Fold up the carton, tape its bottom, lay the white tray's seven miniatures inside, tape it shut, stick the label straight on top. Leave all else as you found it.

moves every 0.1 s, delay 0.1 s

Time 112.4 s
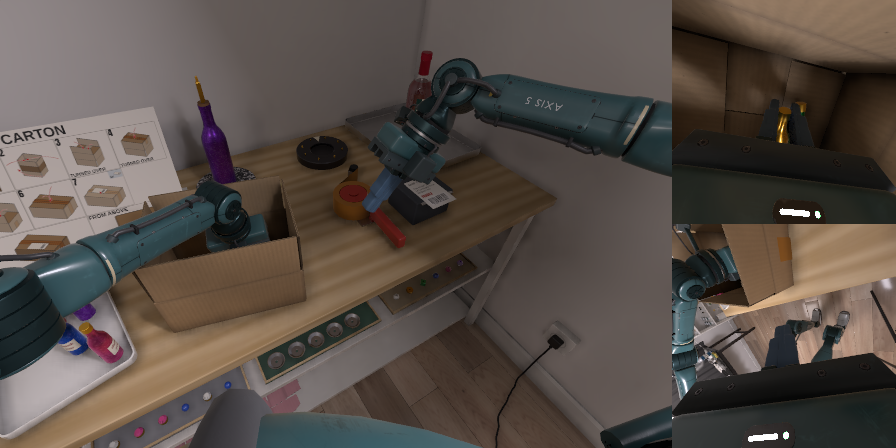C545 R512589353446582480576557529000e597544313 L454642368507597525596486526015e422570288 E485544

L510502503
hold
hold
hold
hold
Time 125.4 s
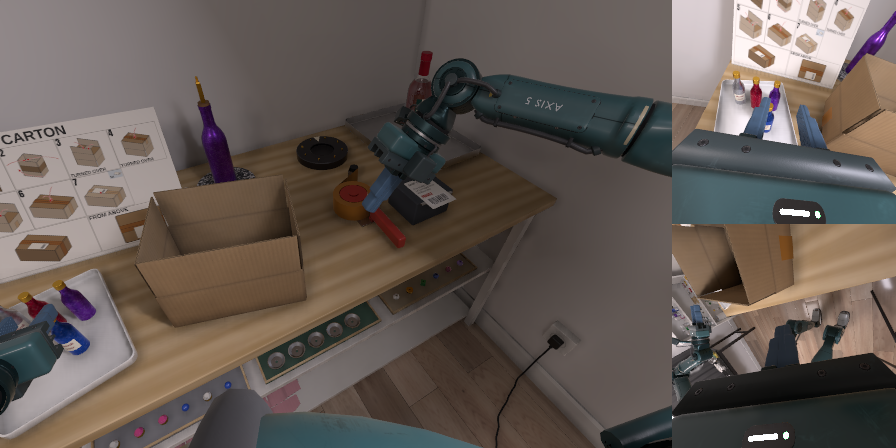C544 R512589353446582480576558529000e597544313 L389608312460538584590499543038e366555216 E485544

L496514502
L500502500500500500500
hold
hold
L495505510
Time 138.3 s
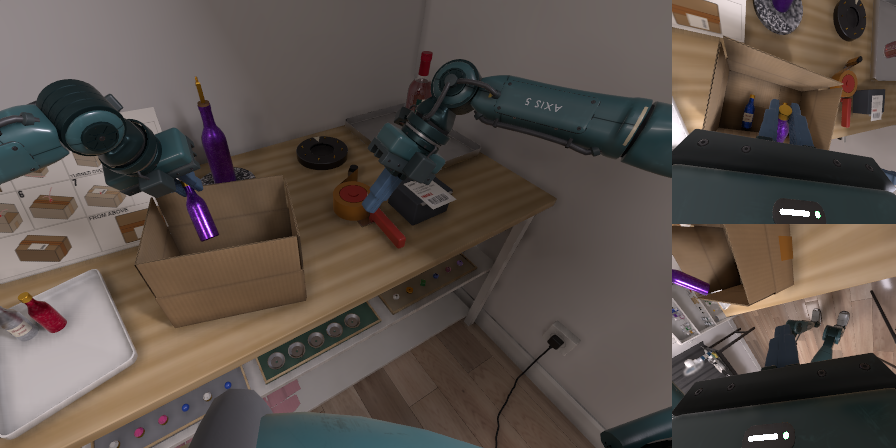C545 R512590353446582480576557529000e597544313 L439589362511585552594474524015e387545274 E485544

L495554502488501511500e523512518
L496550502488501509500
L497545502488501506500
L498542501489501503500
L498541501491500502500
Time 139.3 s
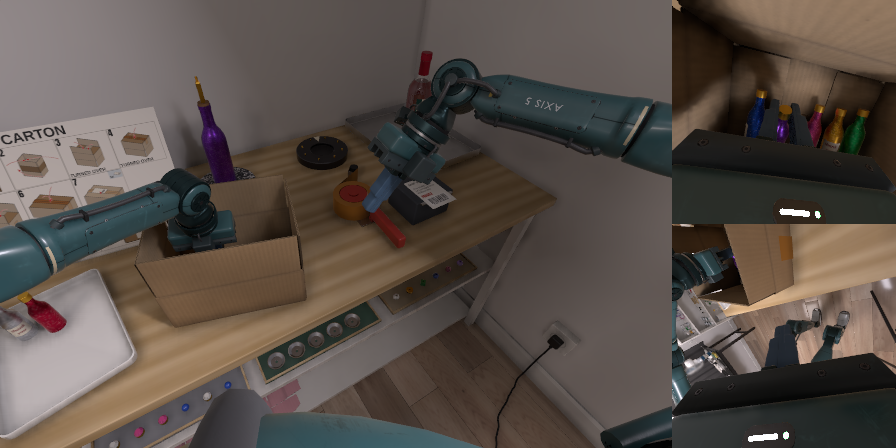C545 R512589353446582480576557529000e597544313 L437636364494597522597500524015e410562287 E485544

L498517502
L492512499
L487506497
L490502498
hold
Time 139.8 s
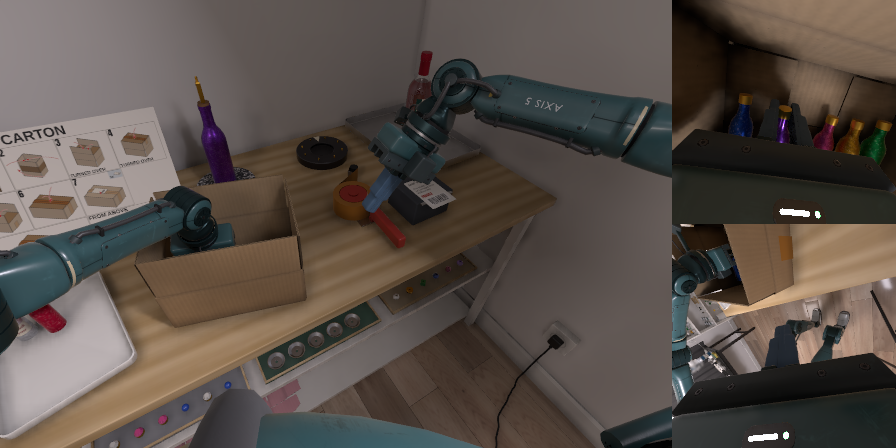C545 R512589353446582480576558529000e597544313 L434644365494597522597500524015e412566286 E485544

hold
L500500500500500500511
hold
hold
hold
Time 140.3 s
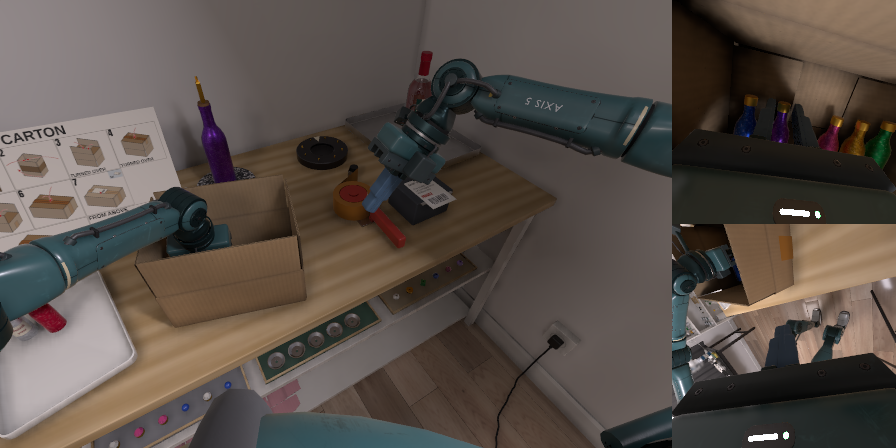C545 R512589353446582480576558529000e597544313 L433644365494598521597500524024e412566286 E485544

L500497500
L500483501e493488501
L500466501500500500512e487480500
L500448500e483472500
L500435500e482466498
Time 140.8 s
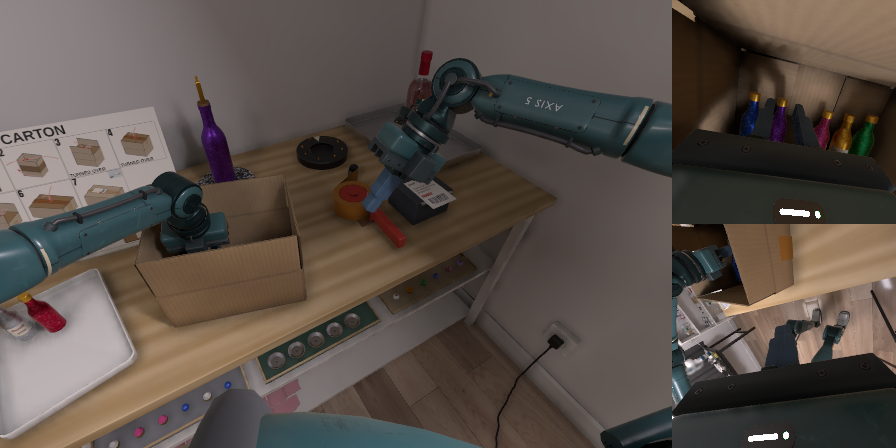C545 R512589353446582480576558529000e597544313 L433634365494597522597500524026e408562286 E485544

L498430500e485465498
L493428499500499500500e486465497
L481433494504496503500e478465489
L468440489510492507500e469469479
L452458482514489510500
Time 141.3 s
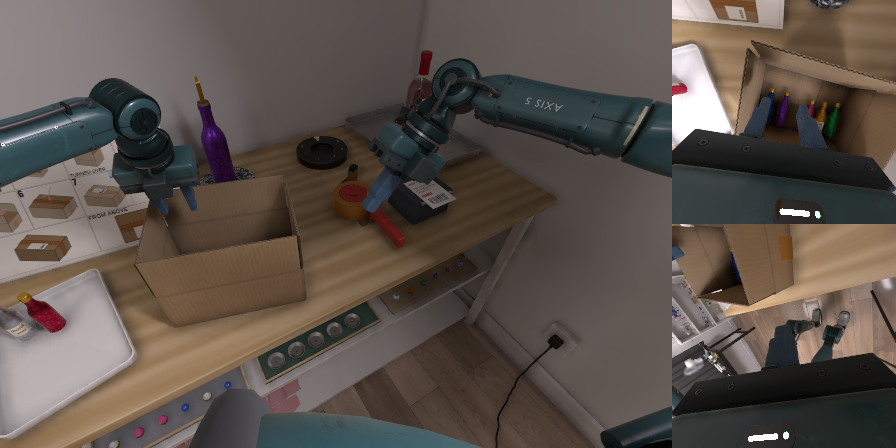C545 R512589353446582480576558529000e597544313 L427596363490596527596502528038e398543283 E485544

L442475476517487512500
L441495467519486513500
L444510459519486513500
L451522454519486513500
L457529453519485513500
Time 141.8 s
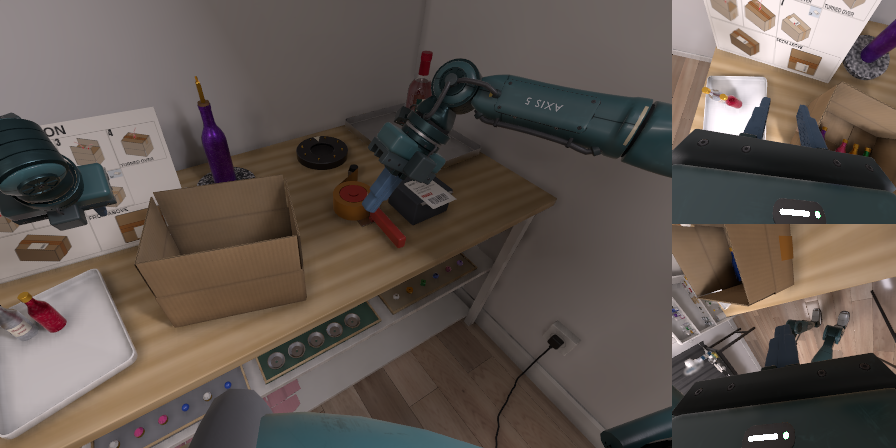C545 R512589353446582480576558529000e597544313 L396590345459576551584509554038e376539260 E485544

L459535455519485514500
L460539461519486514500
L464547477520486514500
L471549493519487513500e512533516
L484533500512492508500
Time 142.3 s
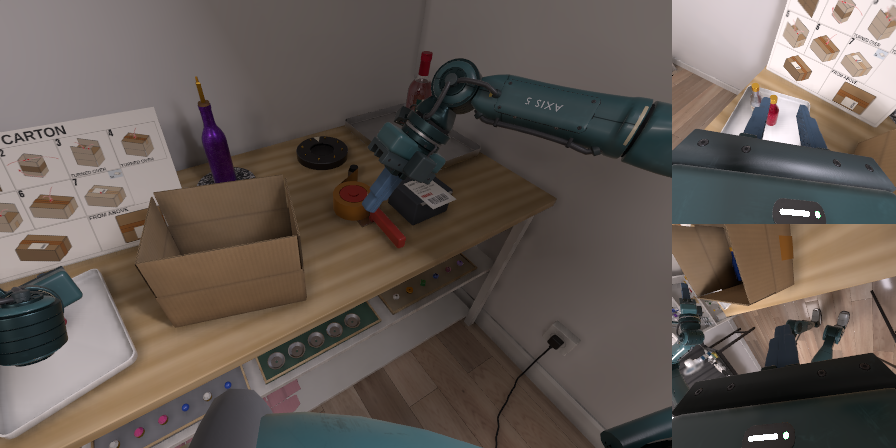C544 R512589353446582480576557529000e597544313 L375612327429542557563502577038e370553244 E485544

L495510502
hold
L501500501
hold
L500500500
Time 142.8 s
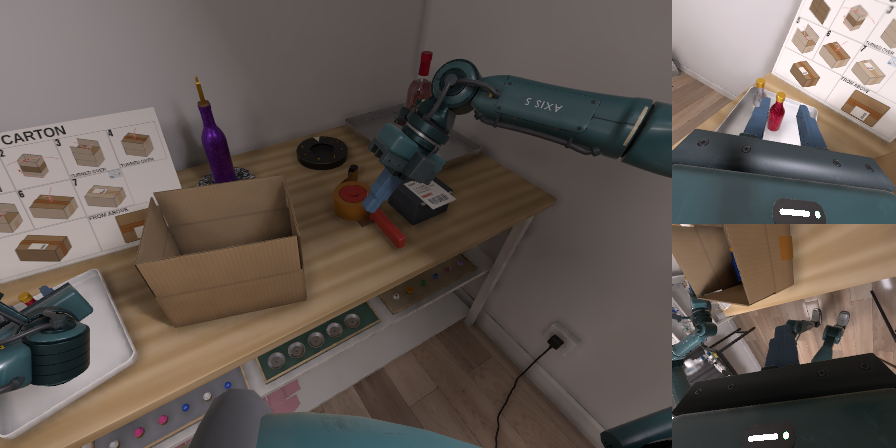C545 R512590353446582480576558529000e597544313 L372618327425534556560500580038e372559248 E485544

L494504504
L483511511
L477515514
L479514513
L485510510500500500496
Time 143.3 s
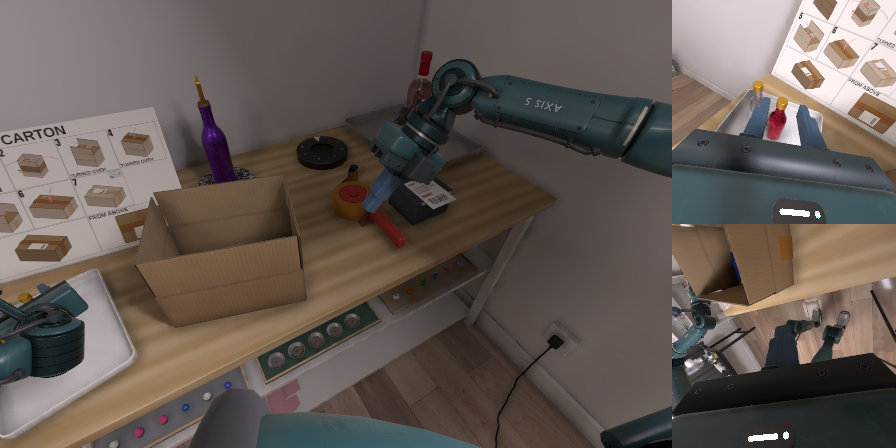C545 R512590353446582480576557529000e597544313 L365623331425534556559500580038e373560249 E485544

L489507508
L493504505
L497501502
hold
hold
L499500500500500500466
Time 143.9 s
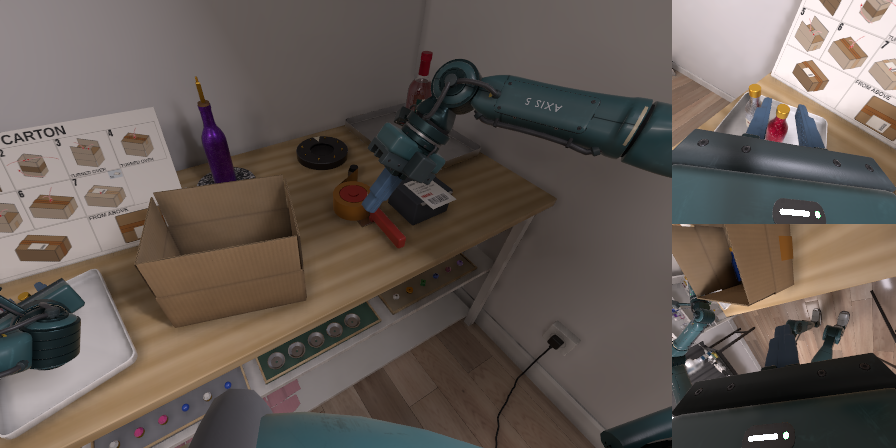C545 R512589353446582480576558529000e597544313 L361625335425534556559500580034e374561251 E485544

hold
hold
hold
hold
hold
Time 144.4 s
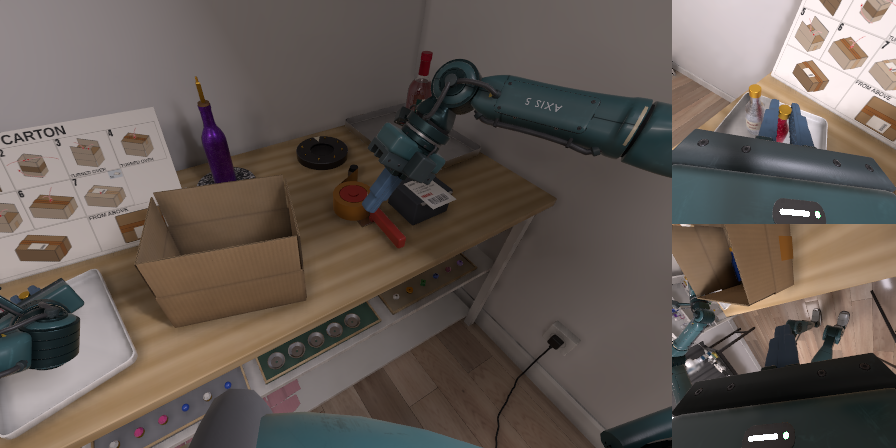C545 R512589353446582480576558529000e597544313 L361625335425534556560500580015e374561251 E485544

L500496500
L500490500
L500489500
L501494500
hold
hold
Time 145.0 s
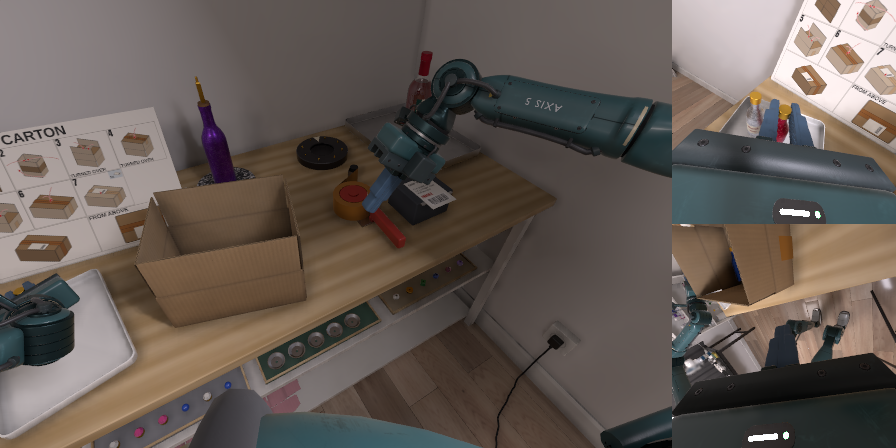C545 R512589353446582480576558529000e597544313 L361622335425534556559500580015e373560250 E485544

hold
L501473501
L503447502
L506437503498503497500e487468482
L511440505496507494500e489467482
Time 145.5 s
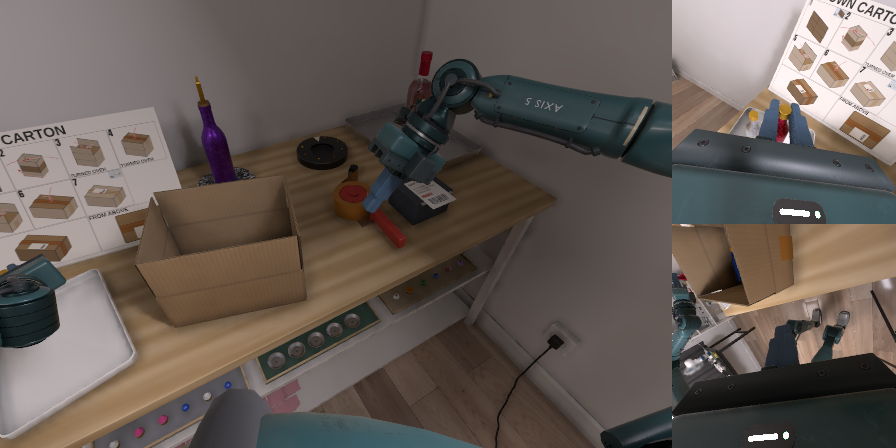C545 R512589353446582480576558529000e597544313 L362607335425535556560500580015e371555247 E485544

L519443508494510491500
L527446511493512489500
L536452514493513489500
L544458517494513489500
L551467519493512489500
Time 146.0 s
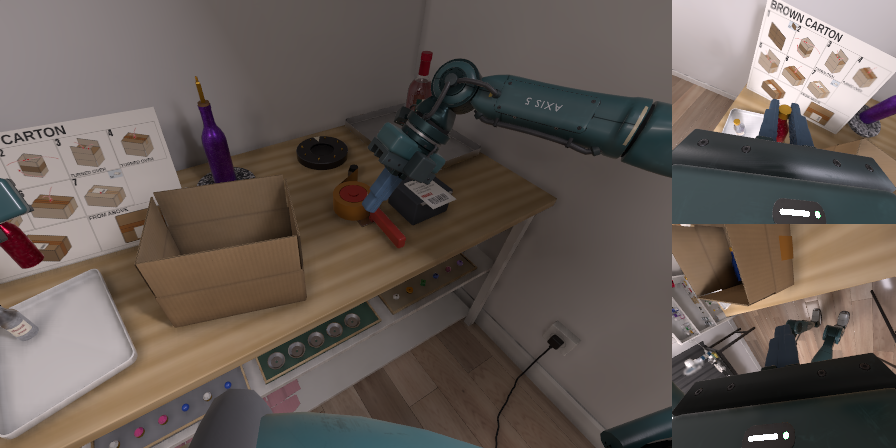C545 R512589353446582480576558529000e597544313 L374580340444552564574497567015e367540240 E485544

L556475521493513488500
L559485521493513489500e513486530
L562493522493513489500e516488533
L564503522493513488500e519494535
L563510521493513488500
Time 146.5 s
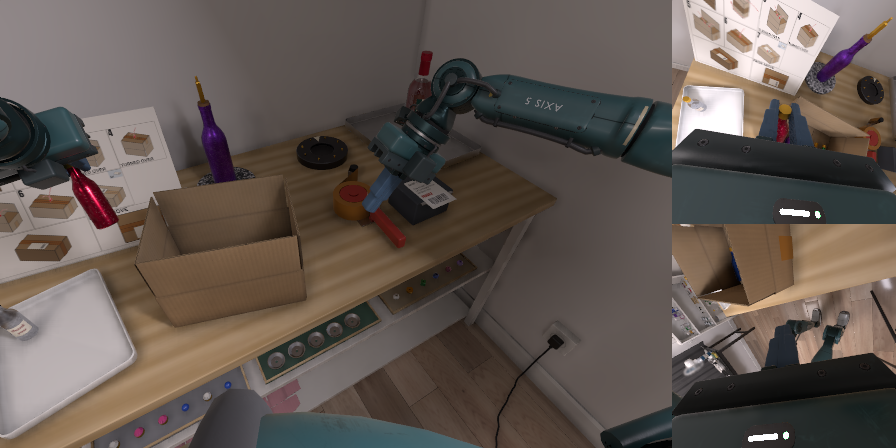C545 R512589353446582480576557529000e597544313 L409568352476572566588487546015e374532255 E485544

L561517520493513489500
L559522519494513489500
L554531516494512489500
L546540514493512490500
L525548509491508498500
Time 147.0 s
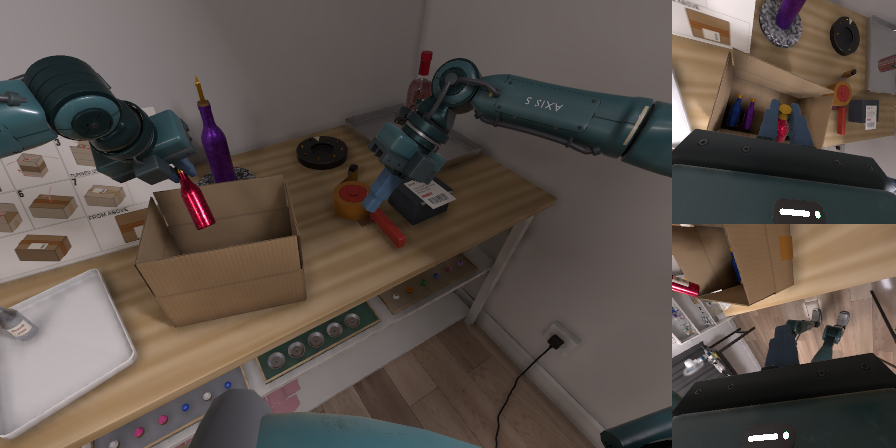C545 R512589353446582480576557529000e597544313 L441581362508582557592473526015e386536273 E485544

L504553504489504508500e522513520
L496556502487502512500e524512519
L495555502487502512500e526515518
L495550502488501508500e525518515
L496546501489500505500e525519514
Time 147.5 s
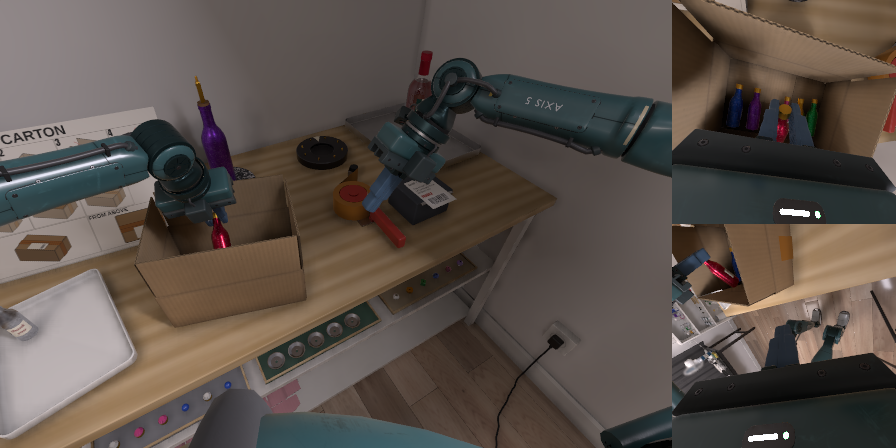C545 R512589353446582480576557529000e597544313 L444610364499593537597491524015e399546284 E485544

L498543501490500504500
L498540502491501503500
L498533502494501501500
L499527502
L499525503
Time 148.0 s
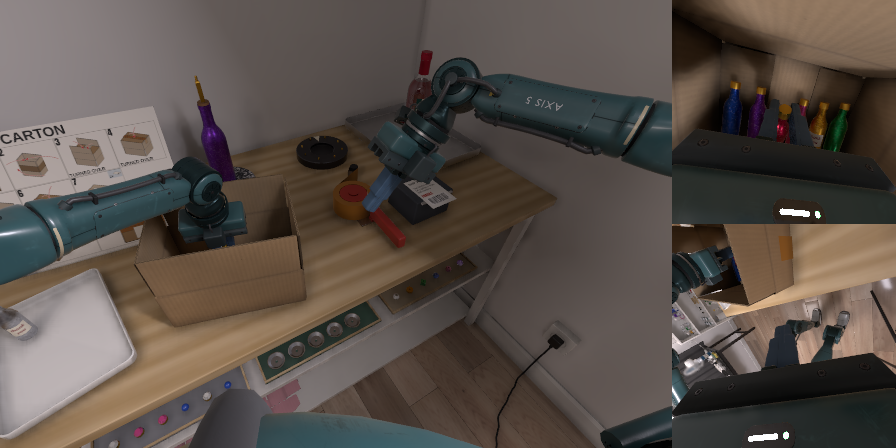C545 R512589353446582480576557529000e597544313 L443632365495598521597500524015e412556289 E485544

L499525504501500501500
L499522503
L499520502
L493512499
L487504497
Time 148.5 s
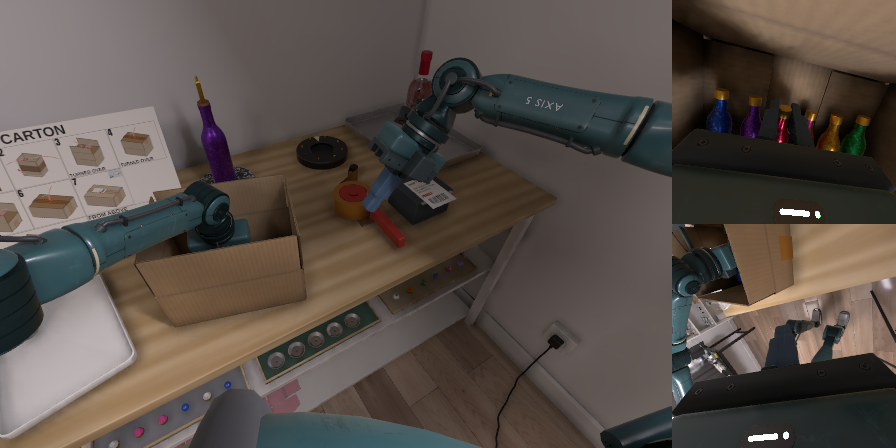C545 R512589353446582480576557529000e597544313 L442643367494598521597500524015e419564290 E485544

L483501496500500500500
L484500497
L491500498
L496500499
hold
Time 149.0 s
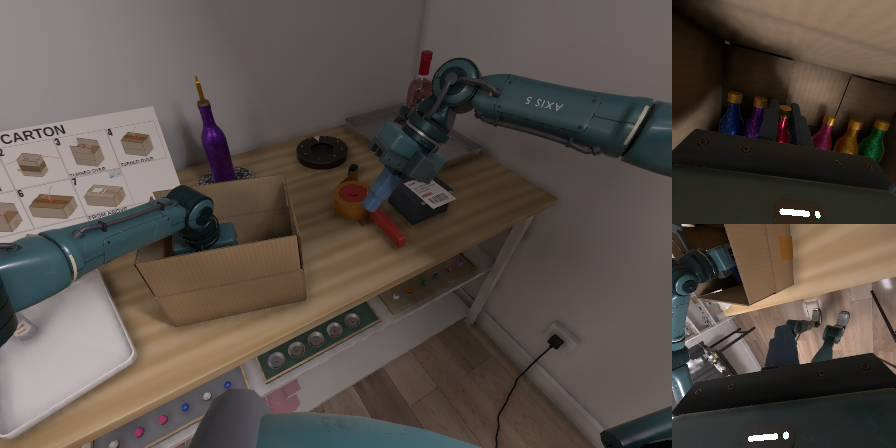C545 R512589353446582480576558529000e597544313 L435644365494597522597500524015e413564288 E485544

hold
hold
hold
L500500500500500500511
hold
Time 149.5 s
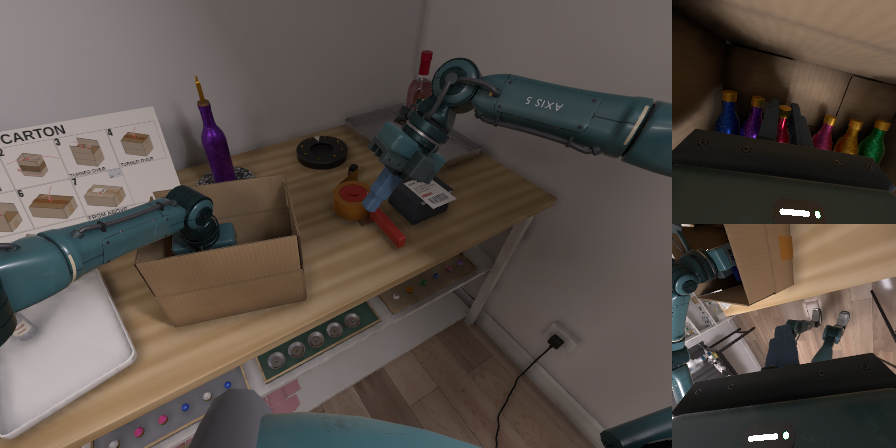C545 R512589353446582480576558529000e597544313 L435644365494597522597500524015e413564288 E485544

hold
hold
L500498501
L500484501e494487501
L500465501501501500512
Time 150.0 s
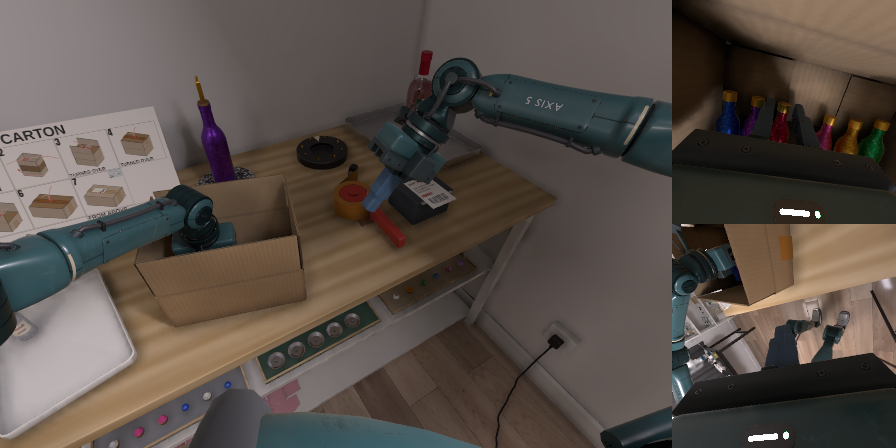C545 R512589353446582480576558529000e597544313 L435643365494597522597500524026e413564288 E485544

L500446502505505499500
L501433503509510498500
L499427502512510498500
L495428500513508498500e467467481
L481431497514504500500e465467475
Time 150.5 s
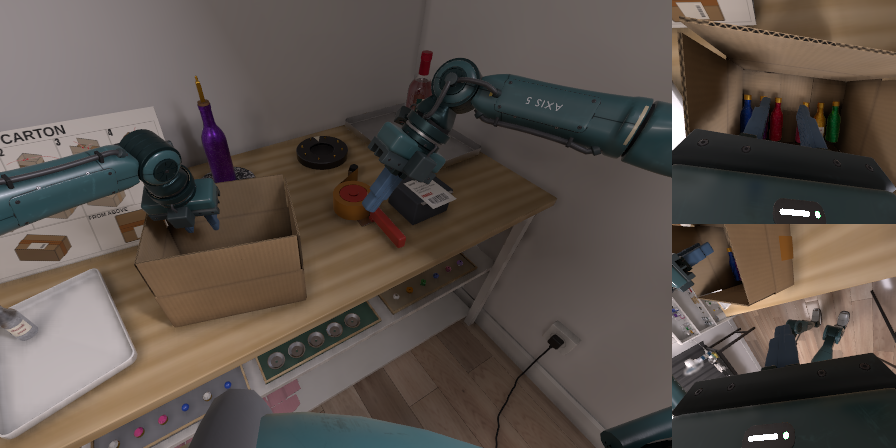C545 R512589353446582480576558529000e597544313 L435610366500593537599496511038e399549283 E485544

L466440491516499502500
L451458482519493506500
L439474475521488509500
L438493467520486508500
L440505460518485506500
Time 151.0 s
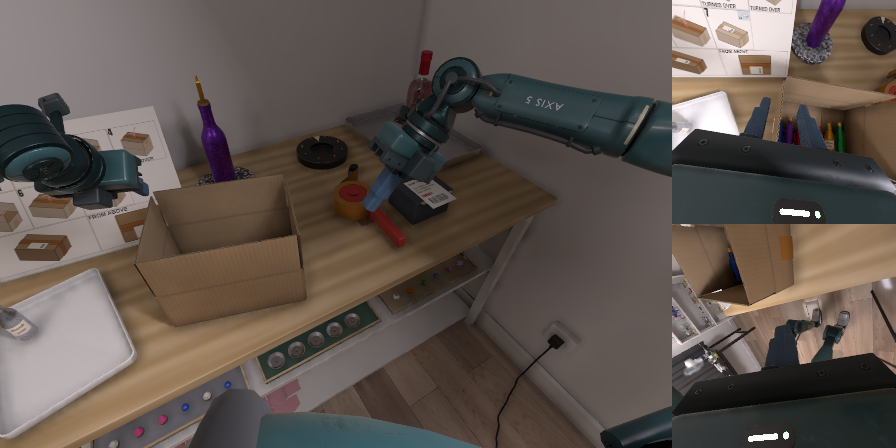C545 R512589353446582480576558529000e597544313 L410585357485574566598501521038e378538263 E485544

L444514456516485504500
L446519454515485503500
L448523453514485502500
L448526453512486503500
L450529456510488504500
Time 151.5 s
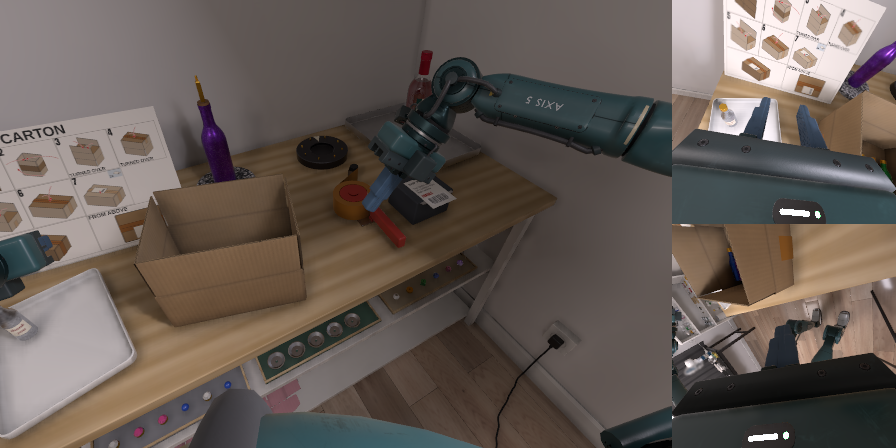C545 R512589353446582480576558529000e597544313 L380594332461551576588496548038e366546230 E485544

L452534461509490506500
L460544478507495508500e501508495
L469552495505500509500
L485533503502502506500
L496512501
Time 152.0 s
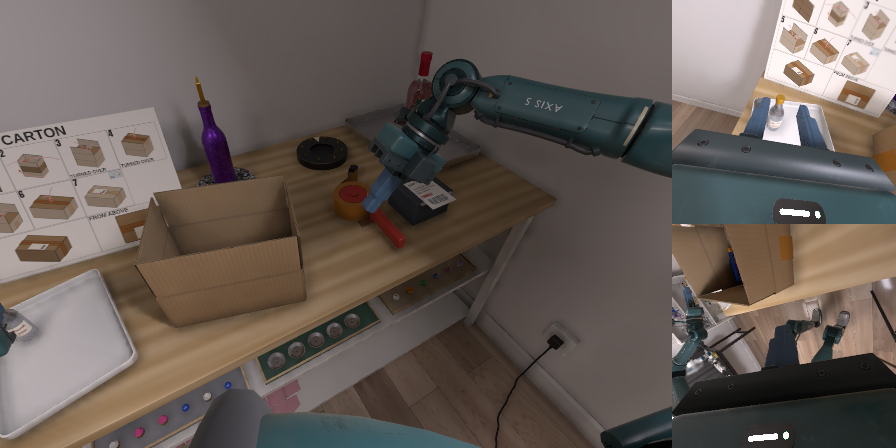C545 R512590353446582480576557529000e597544313 L358617319447535578583499556038e365551220 E485544

hold
L500500500
L499502503
L492507512
L486513521
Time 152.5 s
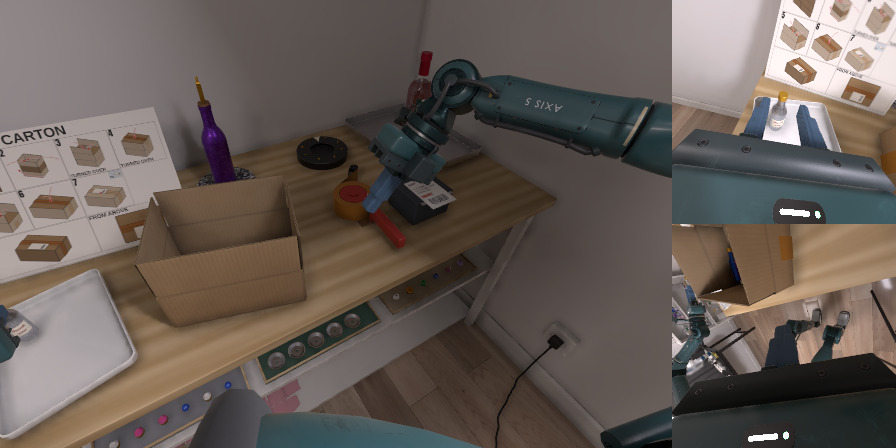C545 R512590353446582480576558529000e597544313 L357619321448535578583500556038e366553222 E485544

L485514523
L487512520500500500496
L490508515
L494505510
L497502505
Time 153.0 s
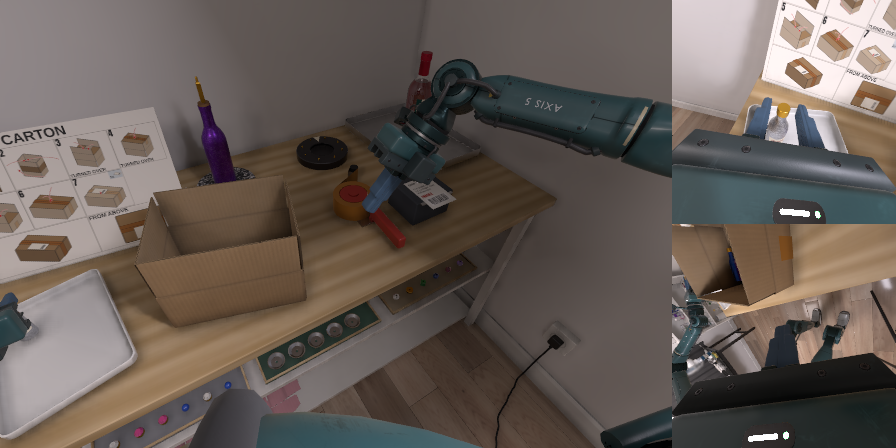C545 R512590353446582480576557529000e597544313 L350625331447534578583500556034e368558231 E485544

hold
hold
L500500500500500500466
hold
hold
hold
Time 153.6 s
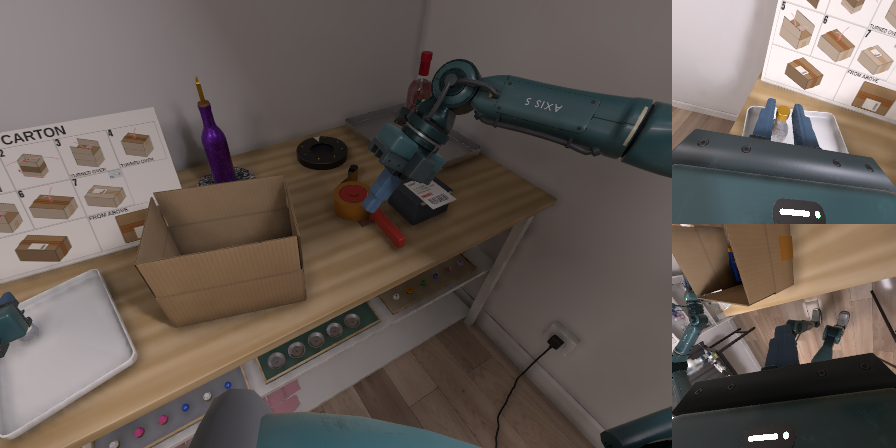C545 R512590353446582480576558529000e597544313 L350625332448535578583500556020e368558233 E485544

hold
hold
L500499500
L500493500
L500488500
L500491500
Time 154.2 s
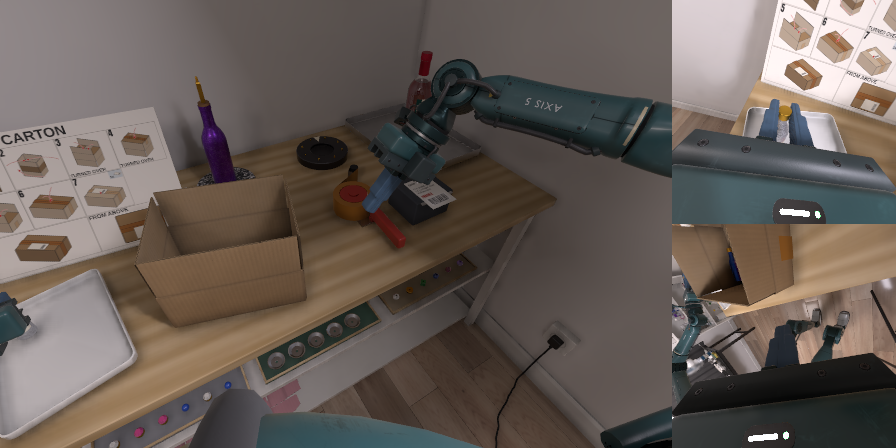C545 R512590353446582480576558529000e597544313 L350623332448535578583500556015e368558232 E485544

L500496500
hold
L500500500
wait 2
L501473501
L503447502
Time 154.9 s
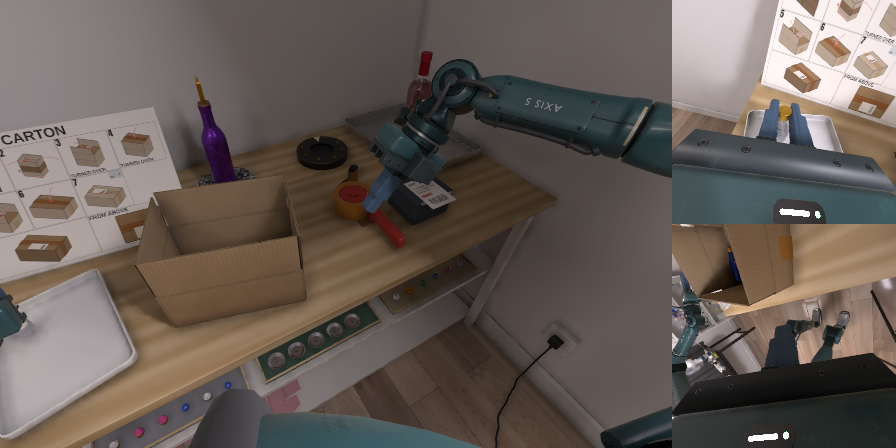C545 R512590353446582480576558529000e597544313 L350622332448535578583500556015e367557231 E485544

L506436503499501498500
L511439505497503496500
L519442508495504494500
L528447510493506492500e498480497
L537453513492507492500
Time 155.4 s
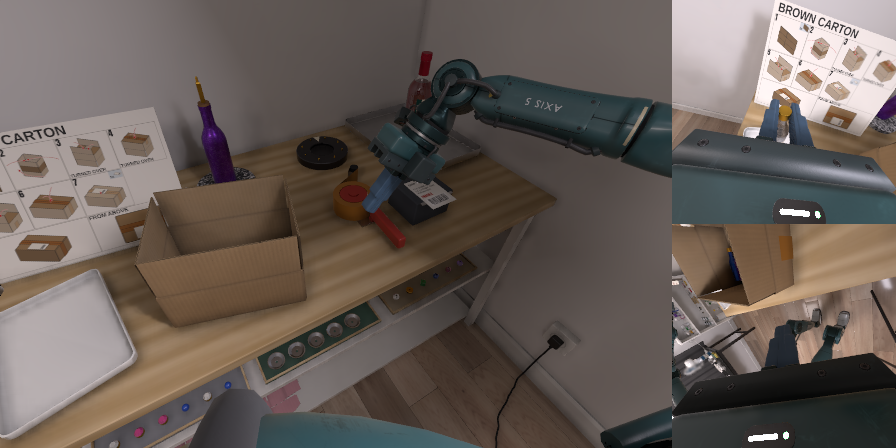C545 R512590353446582480576558529000e597544313 L356591334453541578585498553015e365545222 E485544

L544459516492507491500
L551469518492507491500
L555475520492507491500
L558484520493506491500e508485539
L560490521493506491500
